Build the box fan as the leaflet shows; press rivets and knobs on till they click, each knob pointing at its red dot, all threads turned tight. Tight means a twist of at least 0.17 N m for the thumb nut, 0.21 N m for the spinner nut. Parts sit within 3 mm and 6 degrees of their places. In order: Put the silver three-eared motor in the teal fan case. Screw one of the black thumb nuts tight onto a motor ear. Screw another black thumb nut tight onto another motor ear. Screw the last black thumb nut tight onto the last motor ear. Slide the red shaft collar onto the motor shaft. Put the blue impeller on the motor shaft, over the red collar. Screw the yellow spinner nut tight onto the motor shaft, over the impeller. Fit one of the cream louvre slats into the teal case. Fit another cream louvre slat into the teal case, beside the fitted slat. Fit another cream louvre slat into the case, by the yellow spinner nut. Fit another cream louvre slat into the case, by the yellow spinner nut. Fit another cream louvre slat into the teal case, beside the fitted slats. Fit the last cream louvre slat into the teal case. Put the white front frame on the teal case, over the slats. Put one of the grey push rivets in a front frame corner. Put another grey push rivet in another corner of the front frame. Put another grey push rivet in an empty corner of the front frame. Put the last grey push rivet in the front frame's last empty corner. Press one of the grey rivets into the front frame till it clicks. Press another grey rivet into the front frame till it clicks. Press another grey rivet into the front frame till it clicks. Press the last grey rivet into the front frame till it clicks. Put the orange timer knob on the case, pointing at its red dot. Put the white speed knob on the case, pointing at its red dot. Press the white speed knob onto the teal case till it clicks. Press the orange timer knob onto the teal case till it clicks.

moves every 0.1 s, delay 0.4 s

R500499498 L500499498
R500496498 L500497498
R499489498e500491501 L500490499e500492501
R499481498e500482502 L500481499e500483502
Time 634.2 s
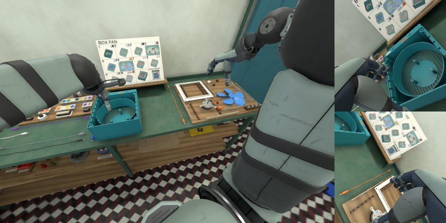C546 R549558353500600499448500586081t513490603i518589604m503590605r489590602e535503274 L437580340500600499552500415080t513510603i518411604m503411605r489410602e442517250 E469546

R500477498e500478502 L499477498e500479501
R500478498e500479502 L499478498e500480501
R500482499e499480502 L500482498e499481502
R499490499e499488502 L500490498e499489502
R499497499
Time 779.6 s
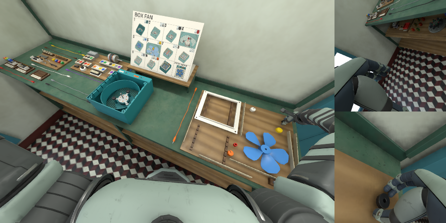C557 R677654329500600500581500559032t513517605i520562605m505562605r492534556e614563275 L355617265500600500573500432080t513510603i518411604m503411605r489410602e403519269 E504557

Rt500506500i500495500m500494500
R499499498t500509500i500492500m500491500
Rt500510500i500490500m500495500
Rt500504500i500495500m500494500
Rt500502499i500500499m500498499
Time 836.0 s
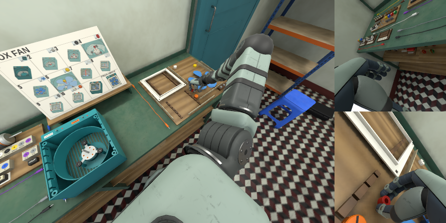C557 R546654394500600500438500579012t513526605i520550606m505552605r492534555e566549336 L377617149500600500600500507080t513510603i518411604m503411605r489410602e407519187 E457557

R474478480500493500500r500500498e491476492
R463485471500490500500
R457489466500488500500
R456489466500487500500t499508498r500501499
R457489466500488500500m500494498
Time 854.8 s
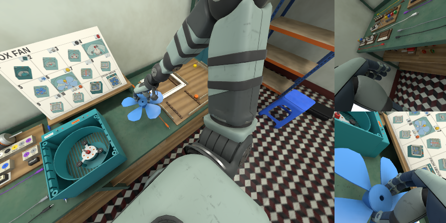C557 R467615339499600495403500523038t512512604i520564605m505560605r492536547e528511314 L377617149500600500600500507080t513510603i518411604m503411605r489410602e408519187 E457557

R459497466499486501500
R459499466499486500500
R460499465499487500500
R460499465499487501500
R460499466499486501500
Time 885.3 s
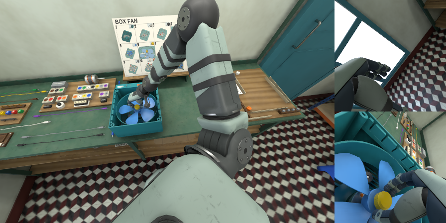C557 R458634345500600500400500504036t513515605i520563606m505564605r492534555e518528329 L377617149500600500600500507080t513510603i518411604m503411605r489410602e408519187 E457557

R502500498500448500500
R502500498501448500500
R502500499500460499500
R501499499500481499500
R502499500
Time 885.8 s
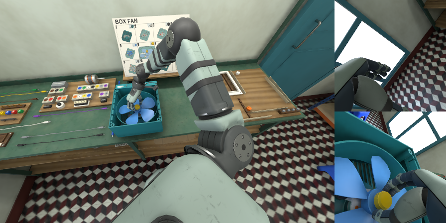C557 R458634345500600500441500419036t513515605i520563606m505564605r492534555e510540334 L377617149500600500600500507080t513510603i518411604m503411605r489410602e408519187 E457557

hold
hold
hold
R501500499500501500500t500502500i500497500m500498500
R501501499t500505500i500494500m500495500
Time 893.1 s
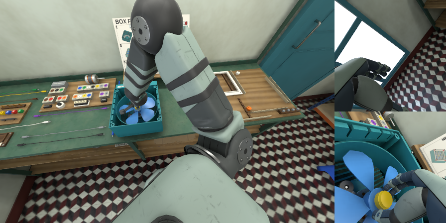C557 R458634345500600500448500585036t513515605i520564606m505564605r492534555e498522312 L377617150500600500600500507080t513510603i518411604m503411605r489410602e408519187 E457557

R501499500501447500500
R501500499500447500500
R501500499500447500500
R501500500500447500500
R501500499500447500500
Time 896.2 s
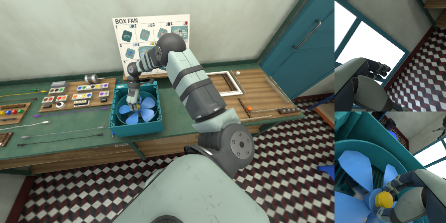C557 R458635345501600500467500406024t512521604i520557605m505558605r492534554e504547333 L377617149500600500600500507080t513510603i518411604m503411605r489410602e408519186 E457557

R500498500500552501500t503515496i499493498m499494498r500500498
R500499500500552501500t504516496r500500498
R500499501500552500500t504517496i499491498m500492498r500500498
R500499501500551500500t503512498i499494499m500495499r500501498
R500499500500549500500
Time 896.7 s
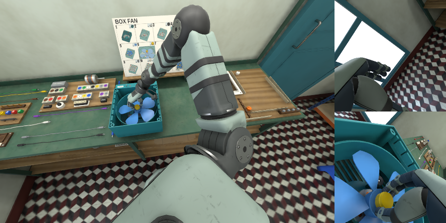C557 R458635344500600500403500475023t511521604i520556606m505558605r492534551e515532331 L377617149500600500600500507080t513510603i518411604m503411605r489410602e408519187 E457557

R500500500500547500500t502511497
R501500501500546500500t502508498i499495499m500496499r500501499
R501500500500546500500t502507499
R501500500500547500500t502505499i499496499m500498499r500501500
R502500501500550500500r500500502
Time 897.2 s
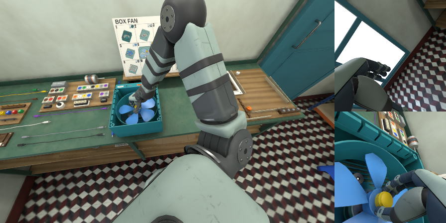C557 R458635345501600499423501564023t512521605i521556606m505558605r492535548e509524321 L377617149500600500600500507080t513510603i518411604m503411605r489410602e408519187 E457557

R502501500500552500500i499497499
R502500500500553500500r500499502
R502500500500553500500t502509498i499495499m500496499
R502500500500552500500t502512497i499494498m500495498r500500499
R502500500500552500500t502513497i499494498m500495498
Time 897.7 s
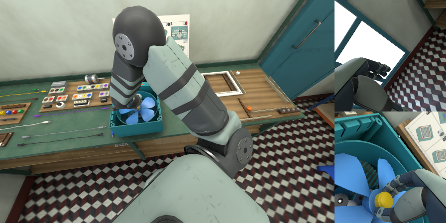C557 R458635345500600500502500600024t512520605i520556606m505558605r492536548e489526305 L378617149500600500600500507080t513510603i518411604m503411605r489410602e408519187 E457557

R503500500500552500500r500501498
R503500499499552500500t502513497i499494499m500495499
R502500499499552501500
R502500499499552501500e490537503
R502500498499551500500t502515496i499493498m500494498r500500499
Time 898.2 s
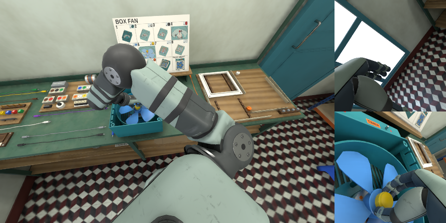C557 R458635346500600500585500553023t513520604i520556605m505557605r492535548e478540304 L378617149500600500600500507080t513510603i518411604m503411605r489410602e408519187 E457557

R501500498499551500500i499492498m500493497e505523517
R501500499499551500500t502514497i499493498m500494498e516507528
R502499499499542500500t501513497
R502499499499522500500
R501499499t502512497i498494498m500495498
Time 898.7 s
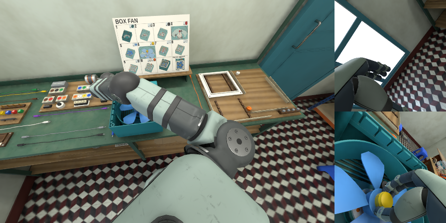C557 R458635345500600501591500458023t513521604i520556606m505557605r492536547e473559307 L378617149500600500600500507080t513510603i518411604m503411605r489410602e408519187 E457557

hold
Rt502510498i499495499
Rt501513497i499493499
Rt501517495i499491498m499493497
Rt501515496i499492498m499494498
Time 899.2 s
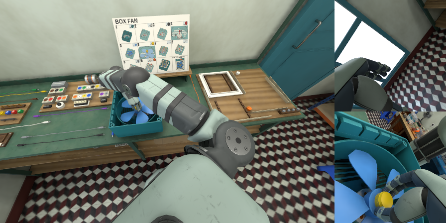C557 R458635345500600500561499420023t513521605i520556605m506557605r492536547e478562316 L377617149500600500600500507080t513510603i518411604m503411605r489410602e408519186 E457557

Rt500513497i499493498
Rm500495498
Rt500511497i498494498
Rt500510498m500496499
Ri499495499
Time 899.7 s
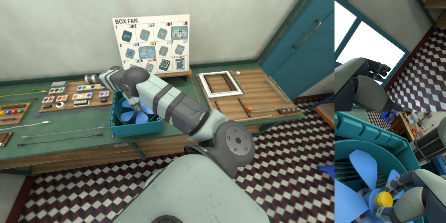C557 R458635345500600499561499421023t514521605i521556606m505557605r492536547e478562316 L378617149500600500600500507080t513510603i518411604m503411605r489410602e408519187 E457557

Rt500509498
R501499499500498500500t500504499i500498499m500498499
R501499499501495500500t500499500i500500499m500500499
R501499500501478501500i500501500m500501500
R501499500500459501500t500499500m500501500
R502499500500450500500t500499500i499500500m500501500
R502499500501448500500t500497500i499502500m500503500
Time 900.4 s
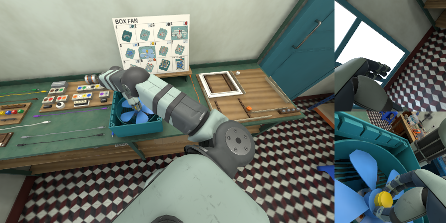C557 R458635345500600500563499422024t514520605i520557606m505557605r492536547e478562316 L377617149500600500600500507080t513510603i518411604m503411605r489410602e408519187 E457557

R502500500501448500500t500495500i499506500m500506500r500499502
R502500500501448500500t499496500i500506499r500499504
R502500500500449500500t499498500i500504499m500503500r500499504
R502500500500449500500i500501500r500499505e513473499
R502500500501448501500i500499500r500499505e519476512
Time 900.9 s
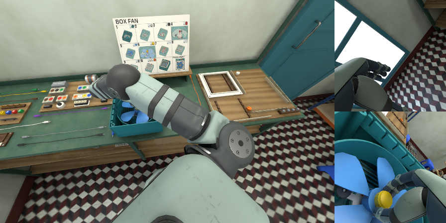C557 R458634345500600500600500492030t514518605i520560606m505560605r492536547e474552306 L378617149500600500600500507080t513510603i518411604m503411605r489410602e408519187 E457557

R501499501501448501500e523477516
R501499501501448500500
R501499501501448500500r500500501
R501499500500448501500
R501499500500449501500e530484519
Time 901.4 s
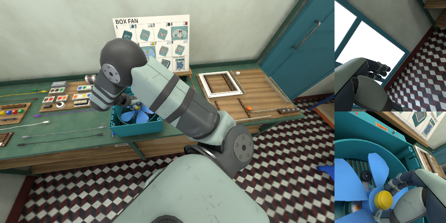C557 R458635345500600499562500578037t513515605i520564605m505564605r492534554e479537303 L378617150500600500600500507080t513510603i518411604m503411605r489410602e408519187 E457557

R501499500501451501500
R501499501501453500500
R502499501500454500500
R502498501500455500500
R501499500501453500500
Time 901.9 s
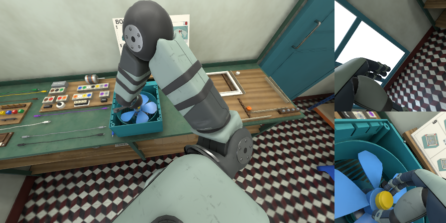C557 R458635345500600499470501595036t513515605i520564605m505564605r492534555e492525309 L378617150500600500600500507080t513510603i518411604m503411605r489410602e408519187 E457557

R501499500501450500500
R501499500500448501500
R501499500500447501500
R501500500500447500500
R501500500500448500500
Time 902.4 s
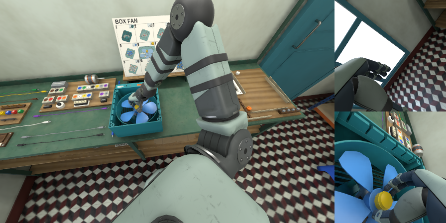C557 R458635345501600500408501538036t513515605i520564605m505564605r492534555e513525325 L377617149500600500600500507080t513510603i518411604m503411605r489410602e408519187 E457557

R501500499500448500500
R501500499501447500500
R502500499501447500500
R502500500500448499500
R502500500500457499500
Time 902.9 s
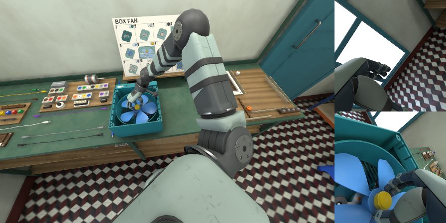C557 R458634345500600500417500444036t513515605i520564605m505564605r492534555e516534333 L377617149500600500600500507080t513510603i518411604m503411605r489410602e408519187 E457557

R502500500500477500500
hold
R502499499
hold
Rt500503500i500498500m500498500
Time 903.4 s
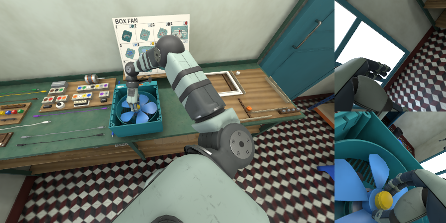C557 R458635345500600500491500400036t513515605i520564605m505564605r492534555e503548333 L377617149500600500600500507080t513510603i518411604m503411605r489410602e408519187 E457557

Rt500505500i500496500m500496500
R501499499500501500500t500505500i500496500m500496500
R502499499500502500500t500505500i500496500m500496500
Rt500504500i500496500m500496500
R502500499500502500500t500502499i501500500m501500500
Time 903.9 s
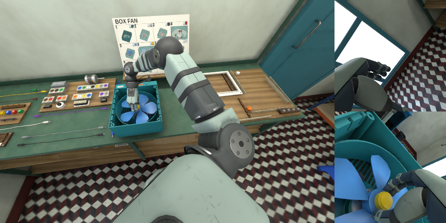C557 R458635345500600500493500400034t513516605i520563605m505563605r492534555e502549333 L377617149500600500600500507080t513510603i518411604m503411605r489410602e408519187 E457557

R501500499500510500500t500504499i500499500m500499500r500500498
R501500499500528500500
R501499499500543500500t501506499i499498500m500498500r500500497
R502499499499549501500e528475501
R502499499499550501500r500500498
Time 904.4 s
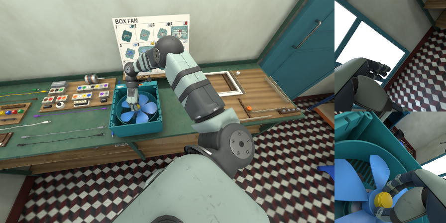C557 R458635345500600500488500401026t512520605i520558605m505559605r492534555e502549333 L377617149500600500600500507080t513510603i518411604m503411605r489410602e408519187 E457557

R502500499500550500500r500501498
R501500499500551500500
R501499499500551500500
R501499499500550500500
R500500499500550500500
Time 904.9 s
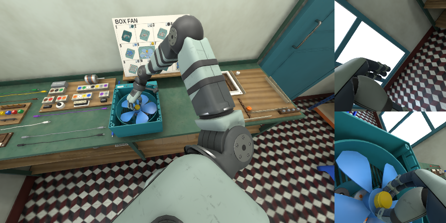C557 R458635345500600500419500441025t511520604i519558605m505558605r492534552e513537333 L377617149500600500600500507080t513510603i518411604m503411605r489410602e408519186 E457557

R500500499500549501500
R500500499500547501500
R500500499500546500500
R500500500500546500500
R500500500500546500500
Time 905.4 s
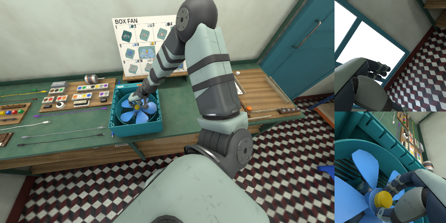C557 R458635345501600500405501530025t511521604i519558605m505558605r492535550e517527328 L377617149500600500600500507080t513510603i518411604m503411605r489410602e408519187 E457557

R500500500500548500500
R500501500500550500500
R500501500500550500500
R501501500500550500500
R501501501500551500500t504505499
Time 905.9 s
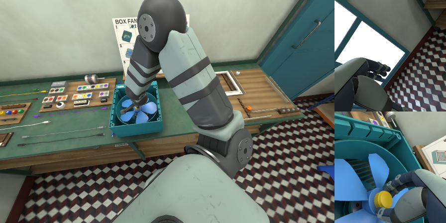C557 R458635345501600499461501592025t511521604i519558605m505558605r492535550e498524314 L377617149500600500600500507080t513510603i518411604m503411605r489410602e408519187 E457557

R501501500500550500500
R501500500500545500500
R501501500500540500500
R502501499500537500500
R502500499499536500500
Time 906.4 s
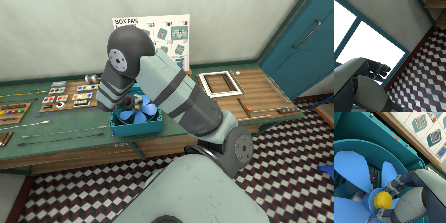C557 R458635346500600500551500586025t511520604i519558605m505558605r492535550e483533306 L377617150500600500600500507080t513510603i518411604m503411605r489410602e408519188 E457557

R502501499499536500500
R502501500499536500500
R502501499499535500500e491526497
R502501500500535500500
R502500499500535500500
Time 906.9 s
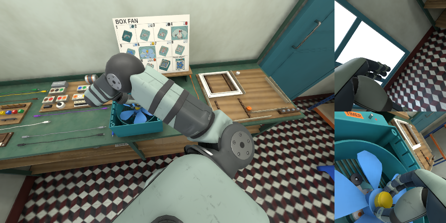C557 R458635345500600500595500530025t513520604i520558605m506558605r492535550e477546307 L378617150500600500600500507080t513510603i518411604m503411605r489410602e408519187 E457557

R501500499499535501500t501506499m499498499e502518510
R502500499499535501500e508509517
R502500500500533500500e512504521
R502500500500522500500
R502500499
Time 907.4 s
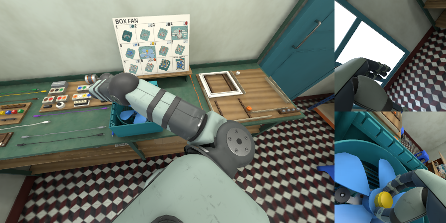C557 R458635345500600500594500465025t513520604i520558605m506558605r492535550e473559307 L378617149500600500600500507080t513510603i518411604m503411605r489410602e409519187 E457557

hold
hold
Rt501504500i500499500m500499500
Rt500502500
Rt499500500i500501500m500501500
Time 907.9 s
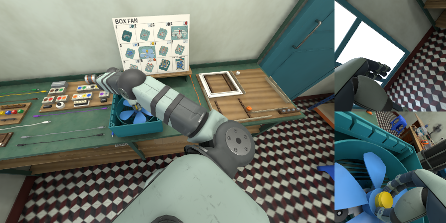C557 R458635345500600500573500432025t512521604i520558605m505558605r492535550e476561313 L378617149500600500600500507080t513510603i518411604m503411605r489410602e408519187 E457557

Rt500499500
Ri500502500m500502500
Rt500499500m500502500
Rt500497500i500504500m500503500
Rt500496500i500505500m500503500
Rt500497500i500505500
Rm500502500r500500502
R502499500500501500500t501500500i500501500
hold
Rt501500500r500499501
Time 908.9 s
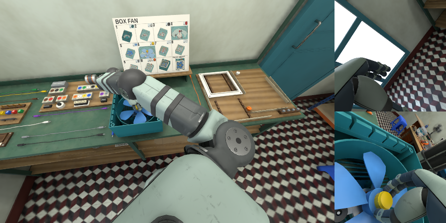C557 R458635345500600500573500432032t511517604i520561605m505561605r492535550e476561313 L378617149500600500600500507080t513510603i518411604m503411605r489410602e408519187 E457557

R502500500r500499502
Rr500499502
Rr500500502
R502499500500488500500
R502498500500468500500t500499500
R501498500500455501500
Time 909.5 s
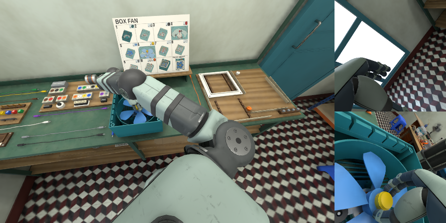C557 R458635345500600500572500431035t512516604i520564605m505563605r492534553e476561313 L378617149500600500600500507080t513510603i518411604m503411605r489410602e408519187 E457557

R501499499501451501500r500500501
R502500499501450500500
R502499500501450500500
R502500500500451500500
R502500500500451500500e513473500
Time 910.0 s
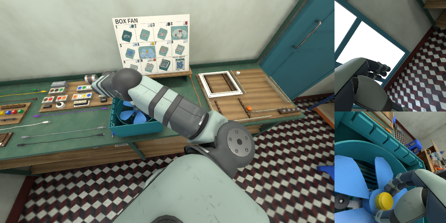C557 R458635345500600499594500466036t512515604i520564605m505563605r492534555e474556308 L378617149500600500600500507080t513510603i518411604m503411605r489410602e408519187 E457557

R501499500501450501500e517476508
R501499501501450501500
R501500501501450500500
R501499500501451500500
R501499500500451501500
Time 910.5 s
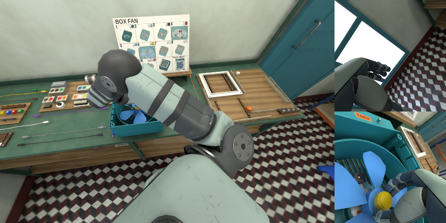C557 R459635345500600499583500556036t512515604i520564605m505563605r492534556e477540303 L378617150500600500600500507080t513510603i518411604m503411605r489410602e408519187 E457557

R501499500500450501500
R501499500500451501500
R502499501500453500500
R502499501501461500500e529495524
R501499501501479501500
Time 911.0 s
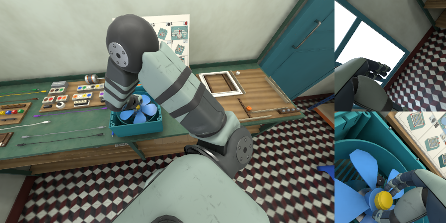C557 R458635345500600500503500600036t512515604i520564605m505563605r492534556e487527304 L378617150500600500600500507080t513510603i518411604m503411605r489410602e408519187 E457557

hold
hold
hold
hold
hold
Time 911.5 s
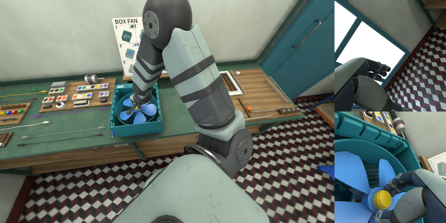C557 R458635345500600500436500577036t512515604i520564605m505563605r492534556e501522314 L377617149500600500600500507080t513510603i518411604m503411605r489410602e408519187 E457557

hold
hold
R501500500
hold
hold
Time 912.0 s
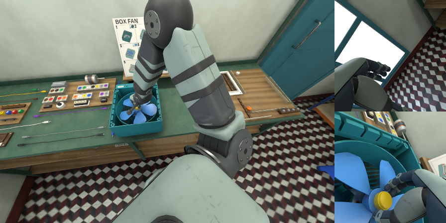C557 R458635345500600500435500576036t512515604i520564605m505563605r492534556e501523315 L377617149500600500600500507080t513510603i518411604m503411605r489410602e408519187 E457557

Rt501501500i500499500
Rt501505500i500496500m501496500
R501500499500501500500t500508500i500492500m501493500
Rt500505500i500490500m500491500
R501500499500501500500t500504500i500495500m500496500
R501500500500501500500t501504499i500498500m500499500
R502500500500502500500t502516496i499494498m500495498r500500498
